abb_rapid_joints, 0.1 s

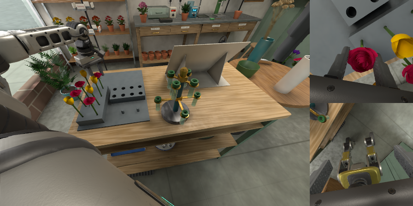R joints 144 30 -104 101 -42 97 -112, 327 -96 422, 0 0 -100, 0 -100 0, 110. L joints 97 82 -102 77 -88 85 -100, 396 561 140, 0 0 -100, -100 9 0, 41. Torso joints 474. Base. Head 30 48. Camera 108 39 485, 58 33 -74, 50 -87 0
T_ROB_R: MoveAbsJ [144.4,30.2,-103.6,101.2,-41.8,96.8,-111.8], vmax, fine, tool0;
T_ROB_R: g_MoveTo 110.0;
T_ROB_L: MoveAbsJ [97.2,81.8,-102.0,76.7,-87.9,85.3,-100.4], vmax, fine, tool0;
T_ROB_L: g_MoveTo 41.1;
Set_torso [473.6];
Set_base [0.0,0.0,0.0];
Set_head [30.0,48.0];

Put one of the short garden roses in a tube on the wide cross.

T_ROB_L: g_MoveTo 38.1;
Set_base [-0.1,0.0,0.0];
